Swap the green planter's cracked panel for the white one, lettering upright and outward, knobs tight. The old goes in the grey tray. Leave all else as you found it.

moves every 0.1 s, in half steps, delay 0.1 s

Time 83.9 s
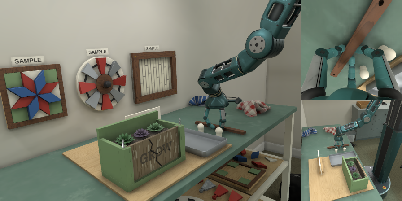C512 R570586491502600501427502432027t500472653i516509651m484509650e591498430

Rt500504499i498499499m502499499
Rt500499500i501500500m499500500
Rt500499500i501501500m499501500
Rt500499500i502501500m498501500
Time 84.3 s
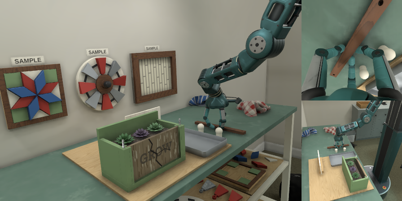C512 R570586491502600501427502432028t500471654i517510651m483510650e591498430

Rt500498500i502501500m498501500
Rt500497499i503502500m497502500
Rm497502500
Rt500497500m498501500
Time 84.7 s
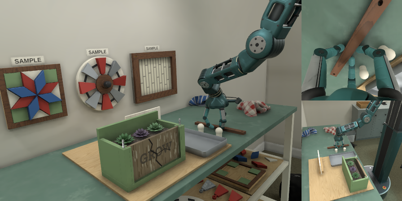C512 R570586490502600501427502432033t500469653i519511651m481511650e591498430

Rt500499500
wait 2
R500498500t500502500i503502501m498501501
R500494500t500503500i504502501m497502501
R500486498
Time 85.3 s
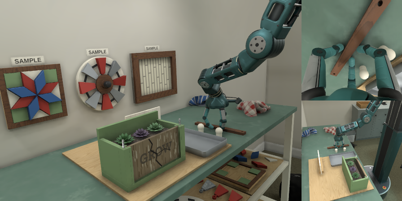C512 R570586491502600501427502432038t500467653i521512651m479512651e591498430

R500468498500498500500t500502500m497502502
R494448494500492502500i502501501m498501501
R478430472500476500500
R459420445500460500500
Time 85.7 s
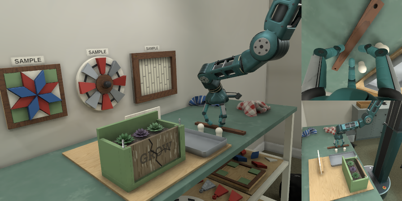C512 R569577489501600501431502428041t500470653i525514652m475514652e595502423

R443424423498454500500
R435434413498454500500
R431444409498458500500
R429450409498460500500
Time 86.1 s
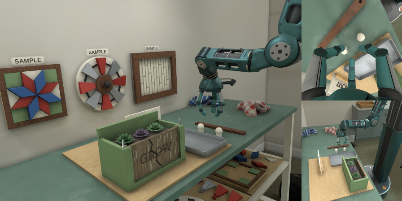C512 R558562475501600502454502411042t500470653i525515653m475514652e598504413

R427454407498460500500
R425456405498460502500
R425460403498462502500
R423464401498462500500
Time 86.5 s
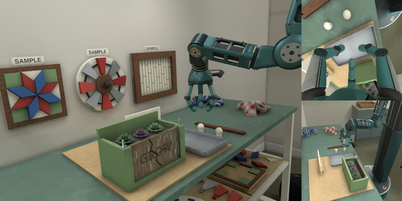C512 R543552455500600502483502402042t500470653i525515653m475514652e598505407

R423466401498460500500
R423470401498460500500
R423474401498460500500
R421476401498460500500
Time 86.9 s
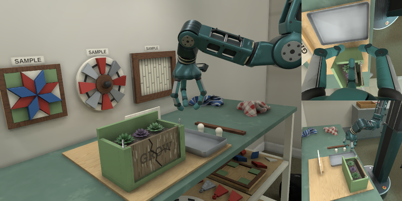C512 R527544434500600502512502401042t500470653i525515653m475514652e591504404

R423482401498458500500
R423490401498456500500
R427504405498452502500
R435520415498450502500
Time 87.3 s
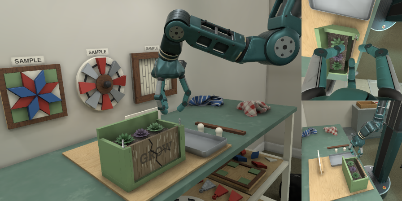C512 R510540412501600501543501410042t500470653i525515653m475514652e580500398

R457536443498460500500
R480544474498476500500
R496532494498488502500
hold
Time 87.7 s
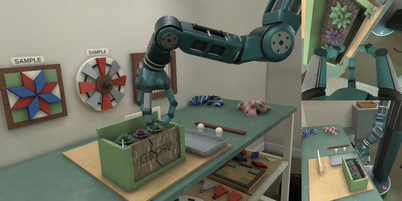C512 R500547399501600501567500426042t500470653i525515653m475514652e576498395

R500500502
hold
hold
R500514502t500507500i495497500m504497500
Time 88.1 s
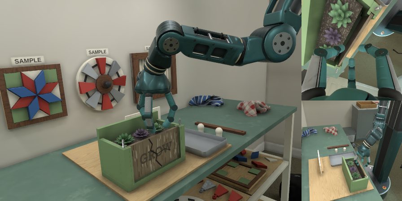C512 R500549399500600500568500427042t500470653i525515653m475514652e577499395

R500528502t500512500i490494500m509495500
R500534502t500513500i489494500m510494500
R500532502t500513500i489494500m510494500
R500530500t500506500i495497500m509495500
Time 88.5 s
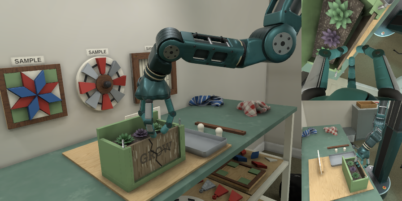C512 R499553399500600500568500427024t500481653i518510653m482511653e577499395

R500526500t500505499i495497499m505497500
R500514500t500504498i496498498m503499498
Rt500509496i490494495m507496495
Rt500514493i485491491m513492491
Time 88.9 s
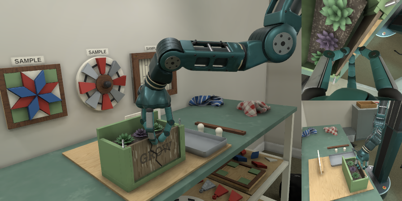C512 R499558399500600500568500427012t500486653i512507653m488507653e577499395

Rt500515492i485491490m514492491
Rt500515492i487492492
Ri489493493m510494494
hold
hold
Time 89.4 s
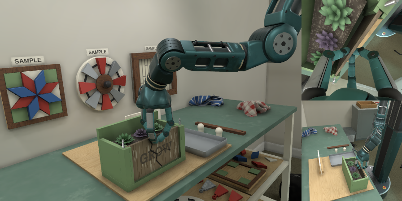C512 R500559399500600500568500427006t500486653i509505651m491505650e577499395

Ri490493494m509494495
Ri490493494m508493495
Ri490493494m508493495
R500494500t500516492i490492494m508493495
R500474500i490492494m508493495
R500452500i491492494m507493495
R500430500t500515492i488493491m511494492
R500414500
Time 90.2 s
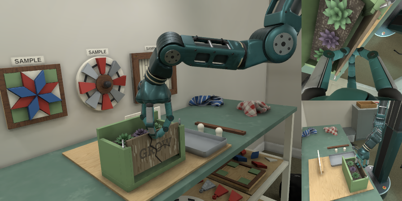C512 R500553399500600500568500427006t500486653i508505651m491505650e577499395

R500406500
R500408500
R500416500
R500428500
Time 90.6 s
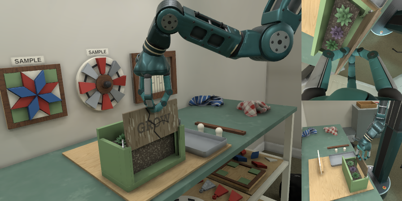C512 R500534399499600500568501427004t500485653i507504650m493504649e574497395

R500456500
hold
hold
hold
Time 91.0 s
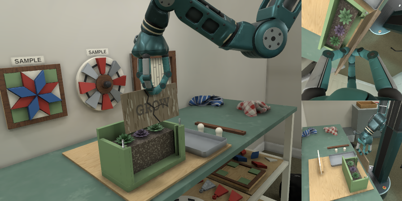C512 R500524399500600500568500427004t500485653i507504649m493504649e571495394

R508486522488518504500
R519474548478538508500
R533474576476550510500
R545482595476556510500
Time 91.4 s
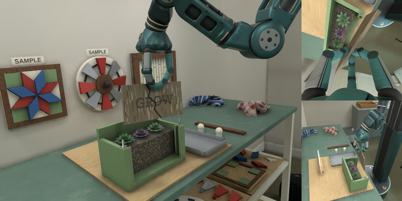C512 R502521406495599490554494416004t500485653i507504649m493504649e571496397

R551492603478558508500
R555502603480558508500
R555512601482560506500
R555520599484560504500
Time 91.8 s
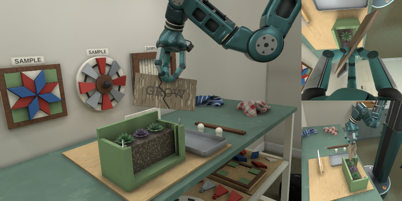C512 R513520428481596479514481403004t500485653i507504649m493504649e578499408

R553534595486562502500
R551550589486562500500
R547568575484562494500
R541578557482560488500
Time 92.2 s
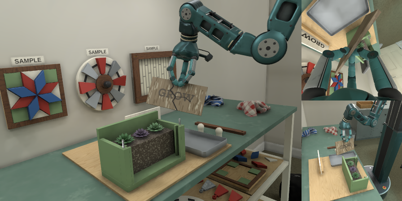C512 R524529448470593479469469410004t500485653i507504649m493504649e586501414

R528588534480554482500
R516592516480546480500
R508576506488528486500
R502554502496512494500
